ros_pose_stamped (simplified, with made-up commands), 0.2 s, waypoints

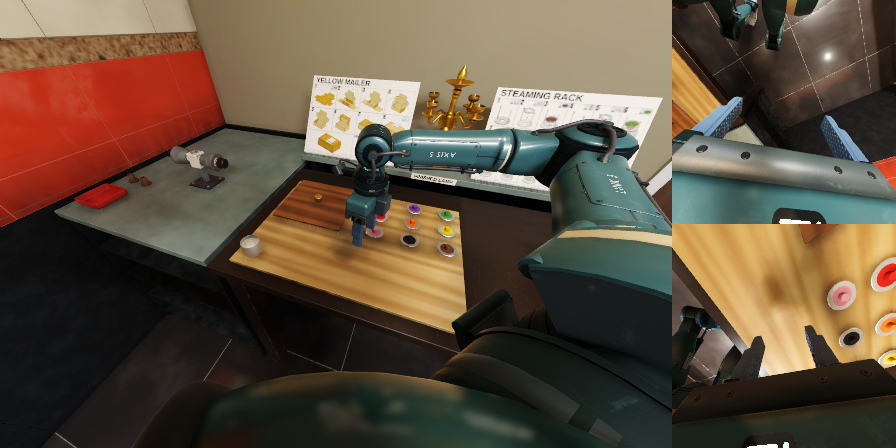R 399 -290 117, 0 0 -100, 47 -88 0, 57. L 263 235 419, 0 0 -100, 0 100 0, 110. Base. Head -30 42. Camera 102 -42 486, 64 -37 -67, -50 -87 0
right_pose: {position: {x: 0.3990, y: -0.2898, z: 0.1169}, orientation: {x: -0.971, y: -0.240, z: 0.002, w: 0.001}}
right_gripper: {position: 0.0569}
left_pose: {position: {x: 0.2631, y: 0.2351, z: 0.4191}, orientation: {x: -0.001, y: 1.000, z: 0.000, w: 0.001}}
left_gripper: {position: 0.1100}
base: {forward: 0.0000, left: 0.0000, turn_left: 0.000}
head: {pan: -0.523, tilt: 0.732}

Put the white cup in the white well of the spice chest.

right_pose: {position: {x: 0.4812, y: -0.1872, z: 0.1169}, orientation: {x: -0.901, y: -0.434, z: -0.001, w: 0.002}}
left_pose: {position: {x: 0.2630, y: 0.2351, z: 0.4188}, orientation: {x: -0.001, y: 1.000, z: 0.000, w: 0.001}}
base: {forward: -0.0002, left: -0.0001, turn_left: 0.000}
head: {pan: -0.520, tilt: 0.732}
